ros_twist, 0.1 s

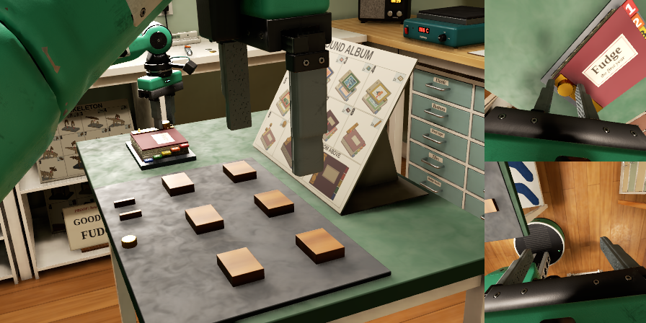R 411 -372 334, 0 0 -100, 0 -100 0, 110. L 576 594 59, 0 0 -100, -87 -50 0, 35. Camera 234 -752 474, 35 86 -36, 92 -40 -6

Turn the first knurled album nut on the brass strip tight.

right_twist: {linear: {x: 0.000, y: 0.000, z: 0.000}, angular: {x: 0.00, y: 0.00, z: 0.00}}
right_gripper: {position: 0.110}
left_twist: {linear: {x: -0.005, y: 0.001, z: 0.002}, angular: {x: 0.02, y: -0.07, z: 0.43}}
left_gripper: {position: 0.035}
